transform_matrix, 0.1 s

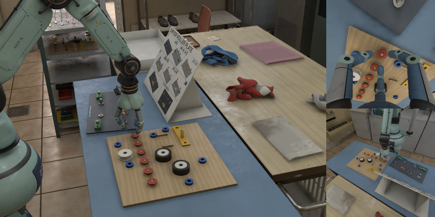R 448 97 915, 0 1 -100, 99 -10 0, 42, tips 0 -29 147, 25 14 146, -25 14 146. Base. Camera 260 -1212 1685, 20 86 -47, 97 -25 -4
matrix: 0.105 0.995 0.000 0.448 0.994 -0.105 0.010 0.097 0.010 -0.001 -1.000 0.915; gripper: 0.042; thumb: 0.000 -0.029 0.147; index: 0.025 0.014 0.146; middle: -0.025 0.014 0.146
base: 0.000 0.000 0.000

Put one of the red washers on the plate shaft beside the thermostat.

matrix: 0.105 0.994 0.002 0.448 0.994 -0.105 0.006 0.097 0.006 0.002 -1.000 0.907; index: 0.025 0.015 0.146; middle: -0.025 0.015 0.146
